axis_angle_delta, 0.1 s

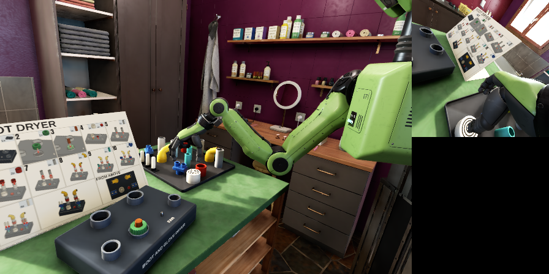R 609 -113 108, 0 1 -100, 99 13 0, 73, tips 15 4 124, 24 90 125, 6 94 125, -10 40 66. Base. Camera 438 636 431, 13 -95 -30, -98 -16 7

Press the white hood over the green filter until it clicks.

position: -2.1 -1.7 -1.9; rotation: -0.01 -0.03 -1.00 2.7; gripper: 6.9; thumb: 0.0 0.2 0.0; index: 0.0 -0.2 0.0; middle: 0.0 -0.2 0.0; ring: 0.0 0.0 0.0
base: 0.0 0.0 0.0
